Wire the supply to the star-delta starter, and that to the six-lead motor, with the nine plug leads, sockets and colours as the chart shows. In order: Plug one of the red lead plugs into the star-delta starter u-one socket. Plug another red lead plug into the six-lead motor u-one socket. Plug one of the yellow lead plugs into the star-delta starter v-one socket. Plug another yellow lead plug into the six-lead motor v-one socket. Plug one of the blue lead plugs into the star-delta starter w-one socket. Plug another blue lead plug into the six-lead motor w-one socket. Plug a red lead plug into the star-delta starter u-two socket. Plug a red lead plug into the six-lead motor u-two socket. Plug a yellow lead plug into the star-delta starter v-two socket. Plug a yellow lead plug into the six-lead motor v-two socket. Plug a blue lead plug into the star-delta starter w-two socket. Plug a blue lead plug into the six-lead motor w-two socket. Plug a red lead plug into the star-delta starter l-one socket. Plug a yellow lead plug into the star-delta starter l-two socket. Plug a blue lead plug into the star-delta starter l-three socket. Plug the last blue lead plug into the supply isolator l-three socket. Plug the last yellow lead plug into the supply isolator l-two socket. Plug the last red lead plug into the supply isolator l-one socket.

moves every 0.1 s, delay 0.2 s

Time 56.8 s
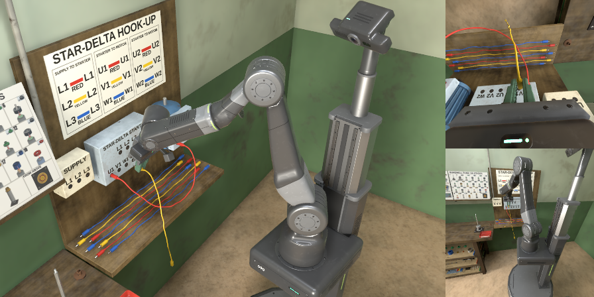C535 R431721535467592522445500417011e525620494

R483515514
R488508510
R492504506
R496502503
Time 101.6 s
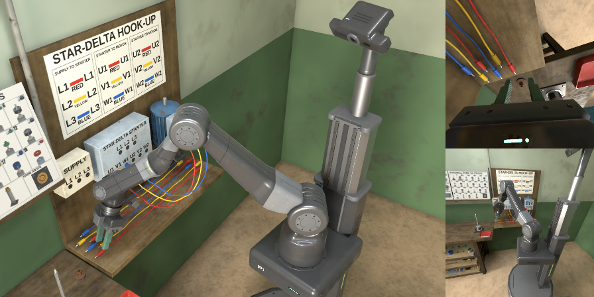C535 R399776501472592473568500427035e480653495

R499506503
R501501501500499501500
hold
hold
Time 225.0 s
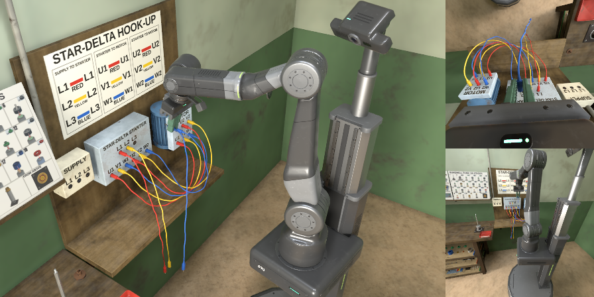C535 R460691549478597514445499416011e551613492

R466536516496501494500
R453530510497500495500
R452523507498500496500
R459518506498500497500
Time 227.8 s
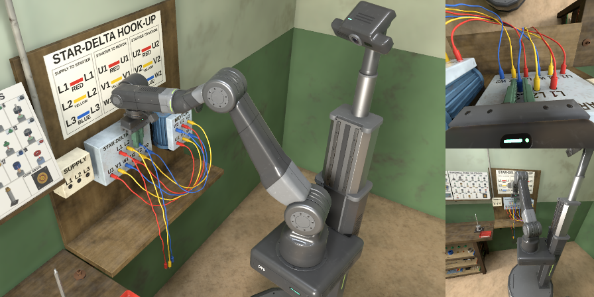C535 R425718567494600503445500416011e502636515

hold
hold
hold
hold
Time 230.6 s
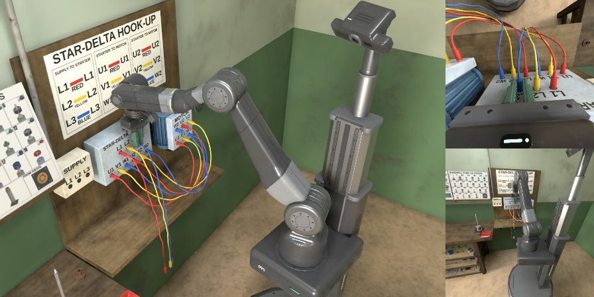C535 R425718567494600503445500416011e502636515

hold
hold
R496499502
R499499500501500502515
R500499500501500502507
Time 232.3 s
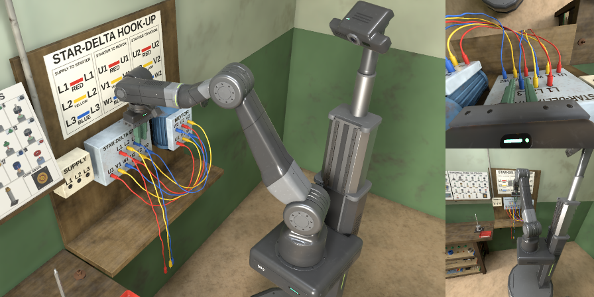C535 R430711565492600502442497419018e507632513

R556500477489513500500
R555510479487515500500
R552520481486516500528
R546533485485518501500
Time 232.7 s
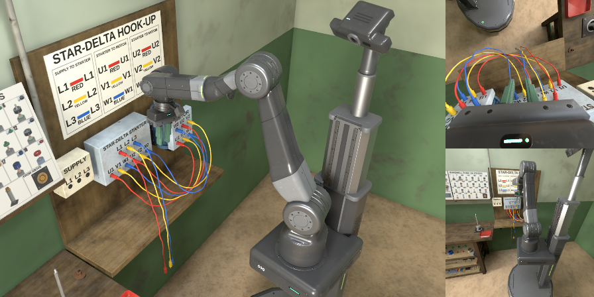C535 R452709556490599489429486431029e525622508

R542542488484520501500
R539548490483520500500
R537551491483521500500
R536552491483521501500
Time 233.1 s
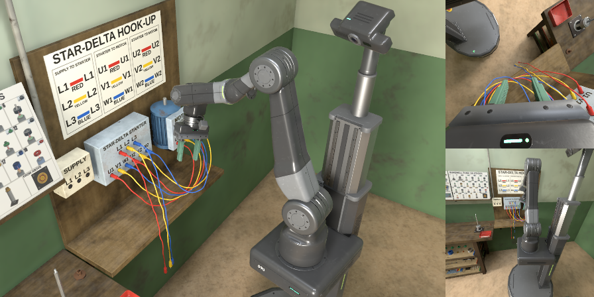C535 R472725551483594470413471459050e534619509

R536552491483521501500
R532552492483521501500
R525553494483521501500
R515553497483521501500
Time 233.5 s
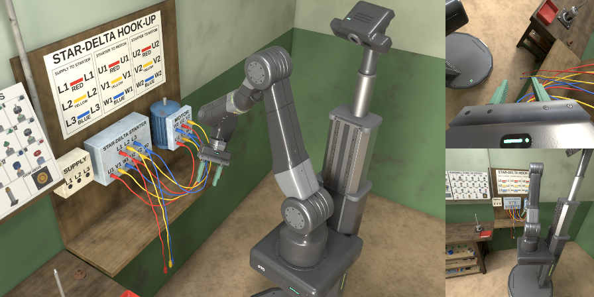C535 R488748547469583454407464497050e532623522

R504553500483521501500
R495553503483521500500
R489553504483521500500
R486553505483522501500
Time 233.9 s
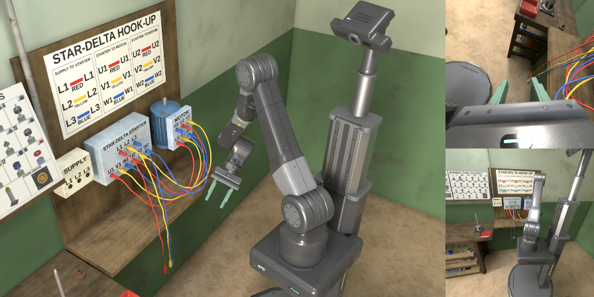C535 R492772546452569446413467536050e527638547

R485553505483522501500
R483554504485519501500
R480554503487517501500
R475554502489514501500
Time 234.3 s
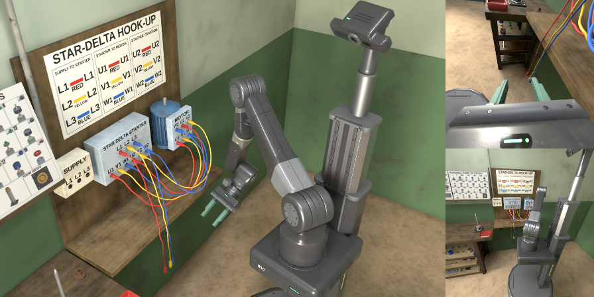C535 R486796549434555448430481569050e522666570

R471554501492512501500
R468554500494510501500
R467552500494508500500
R469547500495506500500
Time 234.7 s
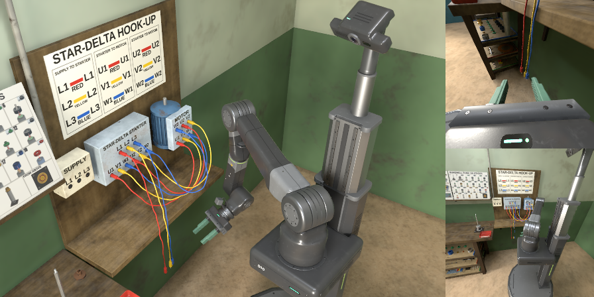C535 R475820550424546455446493584050e516695581

R473540499496505501500
R481528499498504501500
R488517500499503500500
R493507500
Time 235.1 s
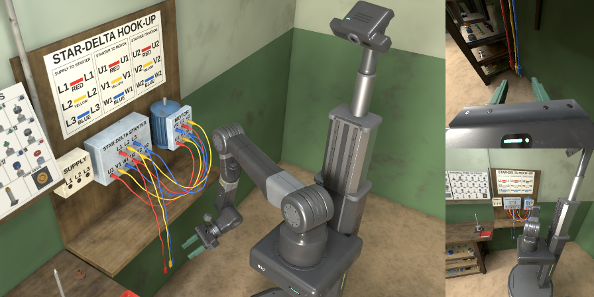C535 R463840550419542458454500589050e507719579

hold
hold
R500499500
hold
hold
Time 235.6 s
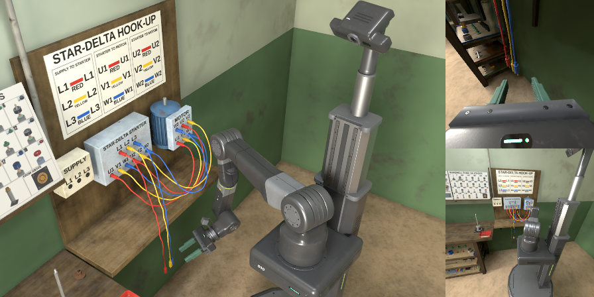C535 R460843550419542459455500589050e505724578

R499500499
hold
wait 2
R487501489
R476502479
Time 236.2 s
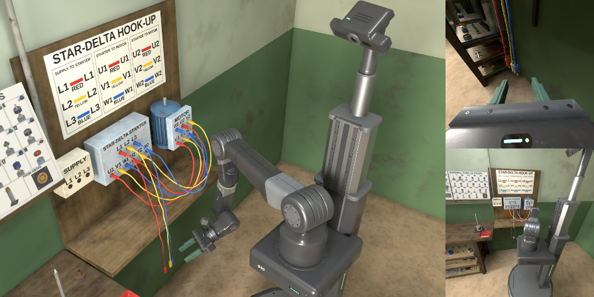C535 R460843550419542459455500589050e505724578

R477502481
R484500489
R490499495
R494499497
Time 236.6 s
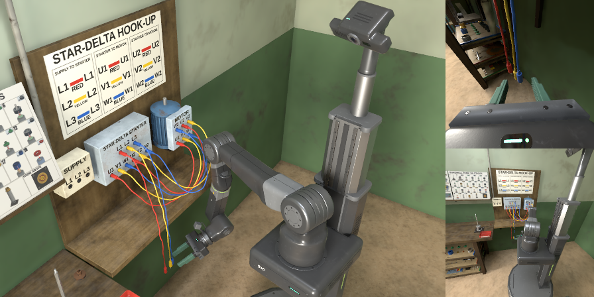C535 R452844544419542459455500589050e498725573

hold
hold
R500500499500500500460
R500500499500500500460
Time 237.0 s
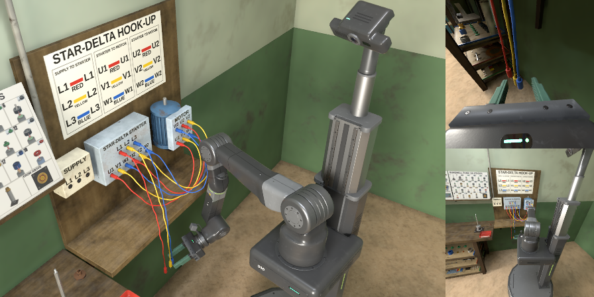C535 R449844542419542459455500589050e496725571

R500500499500500500460
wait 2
R500499500501500500469
hold
R500499499500500500500
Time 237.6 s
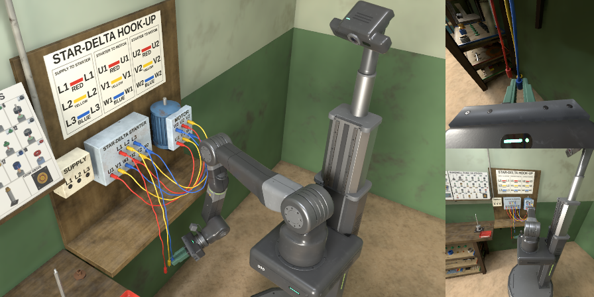C535 R449844542419542459455500589012e496725571

hold
hold
hold
hold
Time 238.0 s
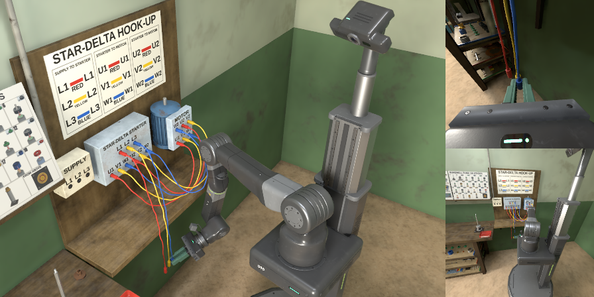C535 R449844542419542460455500589011e495725571

R505494499501499500500
R511486498503498500500
R520475496505496500500
R528466494507493499500
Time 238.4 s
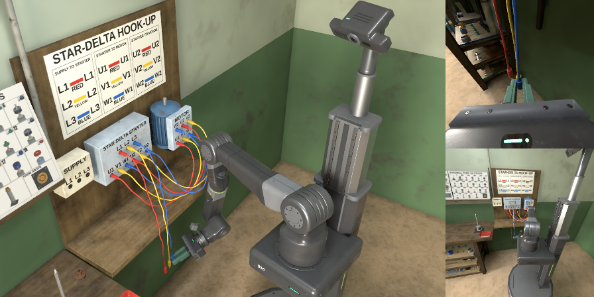C535 R451842542419543459455499589011e496724571

R535457493509491499500
R538451491511490499500
R534449487513488499500
R526450482515486499500
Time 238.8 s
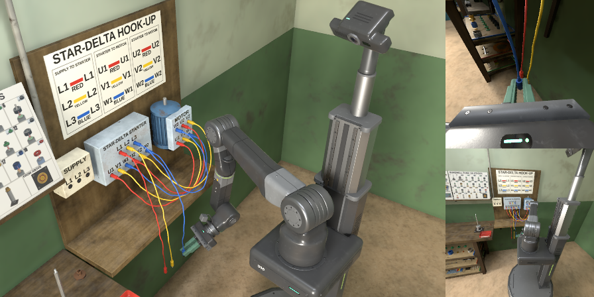C535 R464826540424548457446489583011e501707574

R517452476517484499500
R510453472519482498500
R505454470520481498500
R503454468521481499500
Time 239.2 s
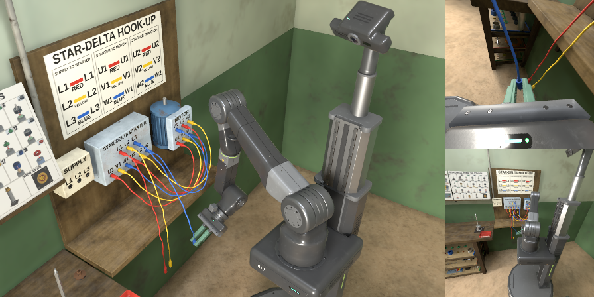C535 R474805532434560455430472565011e505679568

R503454468521480499500
R502454468521480498500
R500455470521481498500
R497455472521482499500
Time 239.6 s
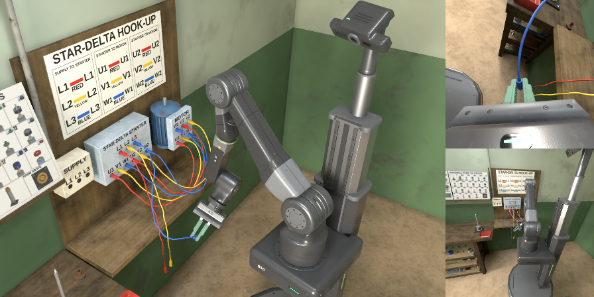C535 R475785519448575459415458530011e505649543

R489454477520482499500
R479453483519483498500
R468451490517485499500
R460450495516486499500
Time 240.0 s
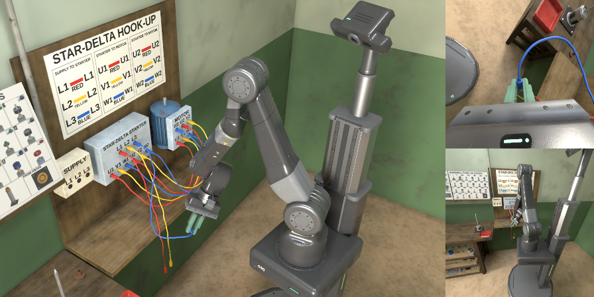C535 R472765508460587472410456492011e516626509

R457451497516486499500
R455451498517486500500
R455451498517486500500
R456451499516486499500
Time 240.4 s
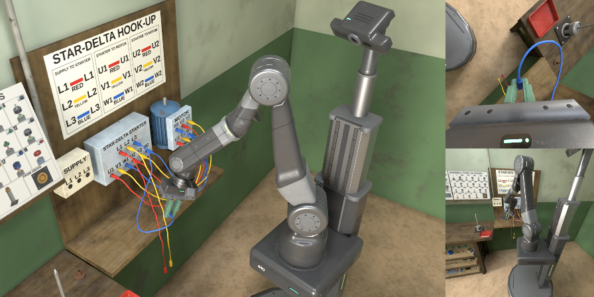C535 R455743505466593486415463462011e530618492

R456452500516486499500
R455456501516486499500
R454467507515487500500
R453480514514487500500
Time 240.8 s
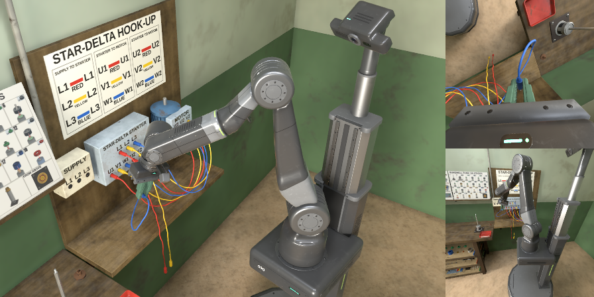C535 R435722505469595503425477438011e531617488

R452496522513488500500
R453507527512490500500
R459512526510492500500
R467513523507494500500
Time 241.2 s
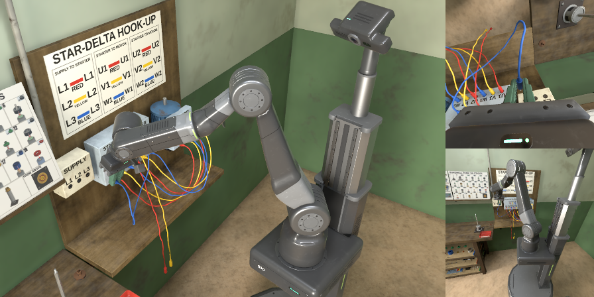C535 R413715512468593516438493422011e518623487

R477511517504497500500
R485508512
R491505507500499501500
R495503504
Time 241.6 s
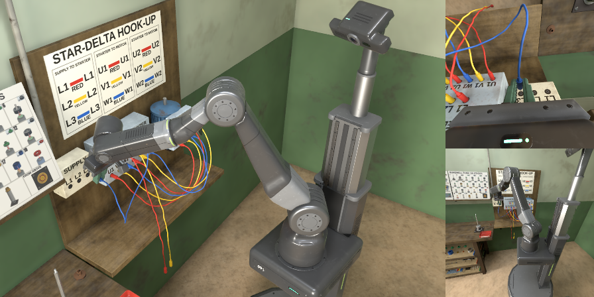C535 R400720521468592522444500417011e503631489

R499501502
hold
hold
hold
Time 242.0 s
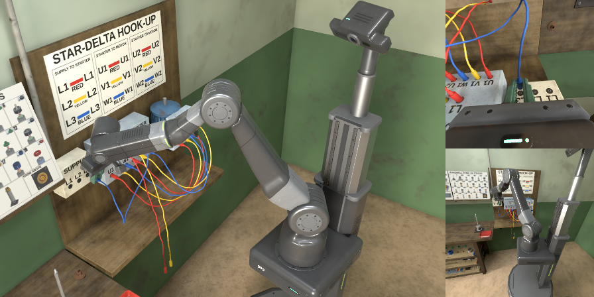C535 R397722522467592522445500417011e500633490

hold
R502499500
R503499500
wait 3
R498499501
R495499503
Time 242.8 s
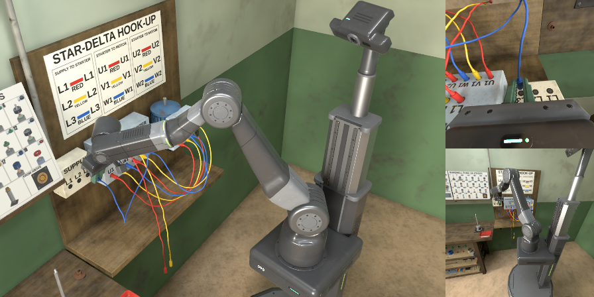C535 R398722523467592522445500417011e501633490

R494499505
R495499505
R495499504
R494499504501500500500
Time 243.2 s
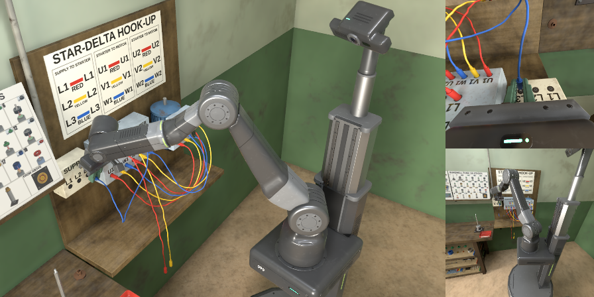C535 R395722524467592522445500417011e499634491

R493498505
R492498506
R492498505
R492498506
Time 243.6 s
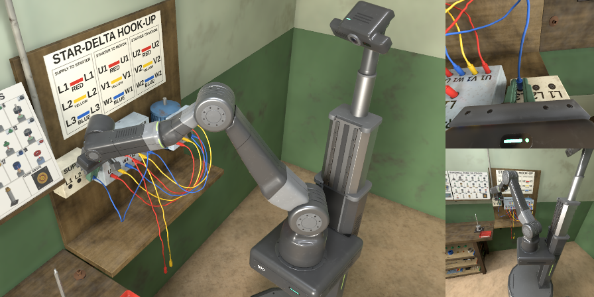C535 R393722526468592522445501417011e496636492

hold
R495498504
hold
hold
R497498502
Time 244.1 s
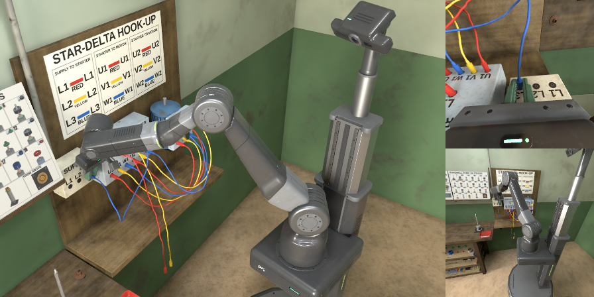C535 R392722526469592522445501417011e495637492

R499499500501500502514
R500499500501500502507
hold
R501499500500500501500
hold
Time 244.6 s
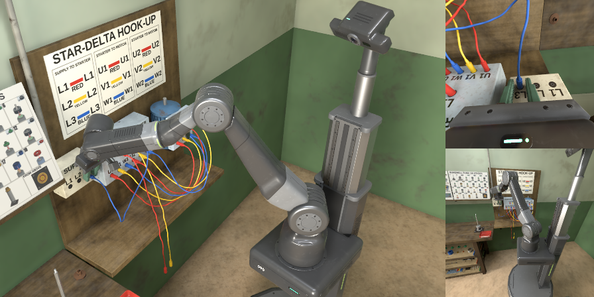C535 R392722527467592522445501417025e495637492

hold
R502498500
R503494499
R506489497
R513484493499501500500
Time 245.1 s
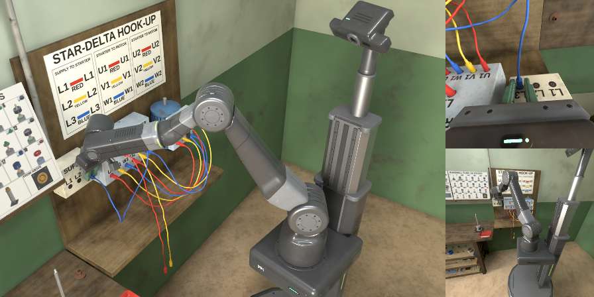C535 R392722526467592522445500417018e496637492

R521481489497503500500
R534482485494505501500
R545486481492507501511
R553491478489510500500
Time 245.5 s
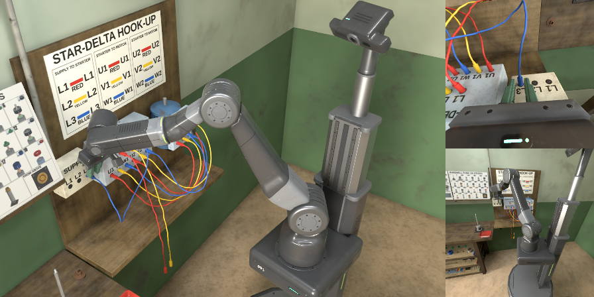C535 R397716523467592521443498418018e501632491

R557497478487511500500
R558505482486512501500
R557513487485513501531
R553523496484514500500
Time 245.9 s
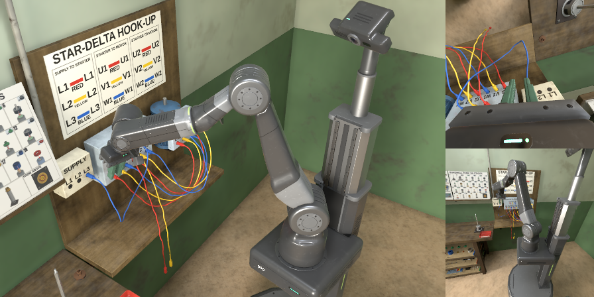C535 R419712515468594511433486428018e521621489

R550532503482515500500
R548538508481516501500
R547541511481517501500
R546543513481517500500
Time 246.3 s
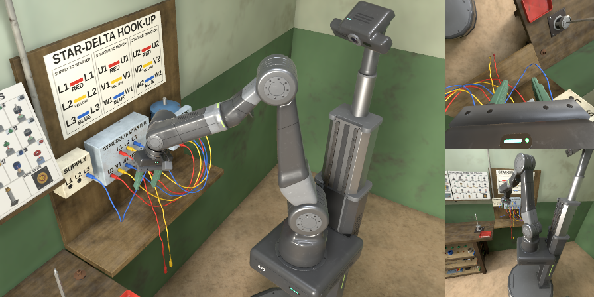C535 R442722512467594495420469449049e535616491

R546543513481516500500
R546543512482516501500
R545543512482517501500
R538544514481517501500
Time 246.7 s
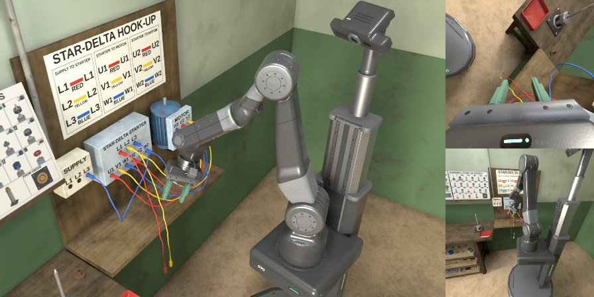C535 R462741518462590477411458482049e535617498

R530545515480517501500
R519547517480517501500
R510548519480518501500
R503550520480518501500
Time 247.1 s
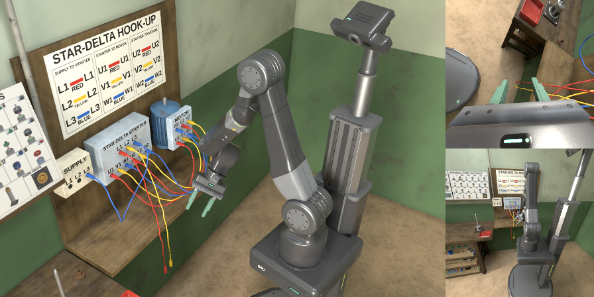C535 R478760524452580463412456518049e525625520

R500551521480518501500
R498551521480518501500
R497550520480518502500
R493551518482517502500
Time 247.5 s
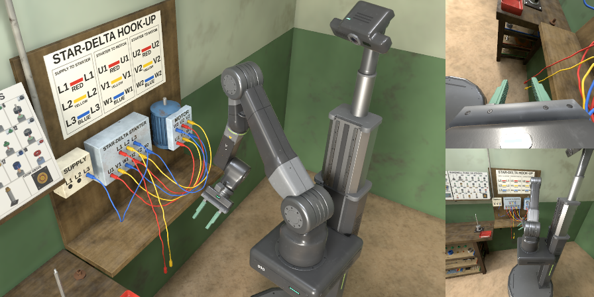C535 R480782533440566455423466553049e515649553

R488552515484515501500
R481553509487512500500
R474553505490510500500
R469553502492508501500
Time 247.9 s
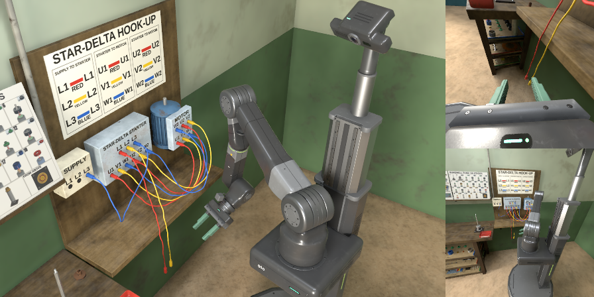C535 R477805542427552455440483578049e514681574

R467552500493507501500
R470547500494506500500
R474540499496505500500
R481528499497504500500
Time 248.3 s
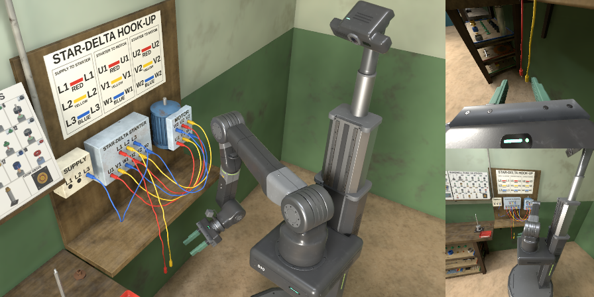C535 R465829543421545458450495587049e505709577

R488517500
R494507500500501500500
R498502499
hold
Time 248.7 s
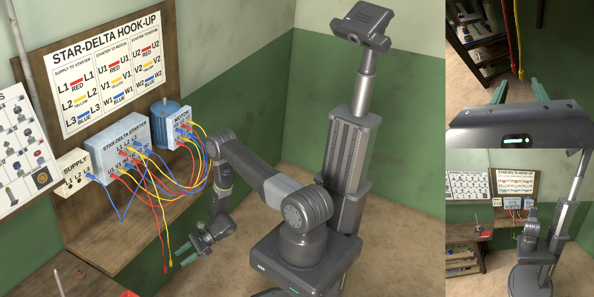C535 R456842543419542460455500589049e500723574

hold
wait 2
R499500499
hold
hold
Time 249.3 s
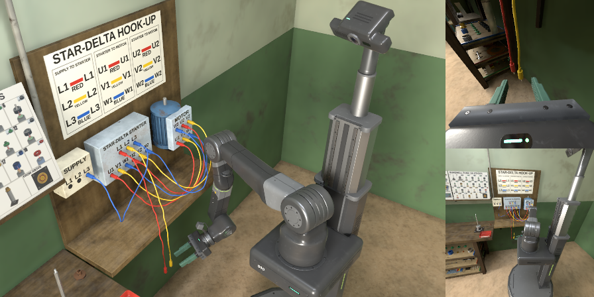C535 R456843543419542460456500590049e500724574

hold
R493501497
R486503495
R484502493
R485500493
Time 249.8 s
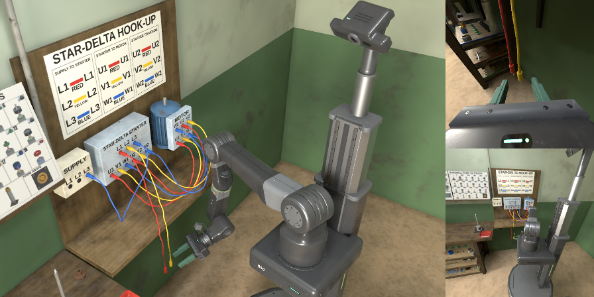C535 R453844543419542460456500590049e499724573

R490499495
R495499497
R498499498
hold
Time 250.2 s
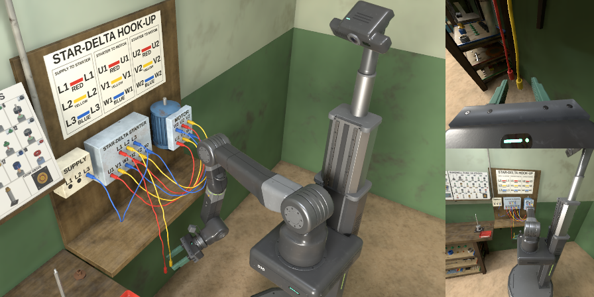C535 R448844540419542460456500590049e494725570

hold
R500500500499500500460
R500500500499500500460
R500500499500500500460
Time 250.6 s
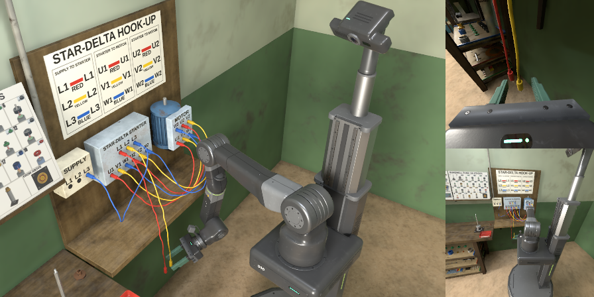C535 R447844540419542460456500590049e494724569

hold
R500499499500500500460
R501499500500500500476
hold
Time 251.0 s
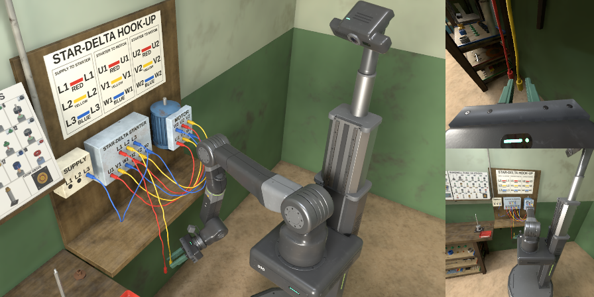C535 R447844540419542460456500590014e494725569

hold
hold
hold
hold
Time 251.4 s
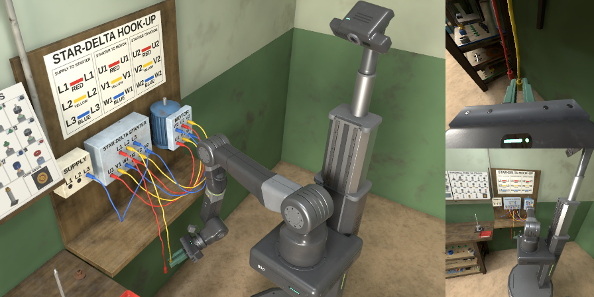C535 R448844540419542460456500590011e494725569

hold
R505494498502499500500
R511486497503497500500
R519475496505495500500
R528465495507494500500
R535456493510492499500
R537451491512490499500
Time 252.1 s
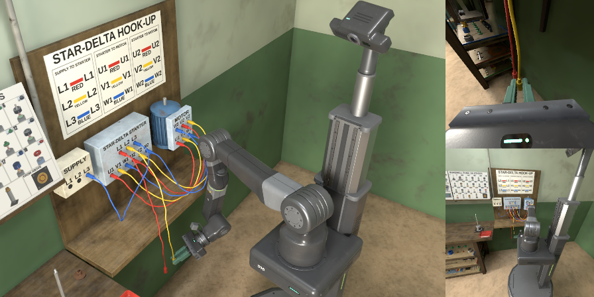C535 R452838539420544458452496588011e495718571

R533449486513488499500
R526450481515486499500
R516452475518484499500
R509453470520482498500
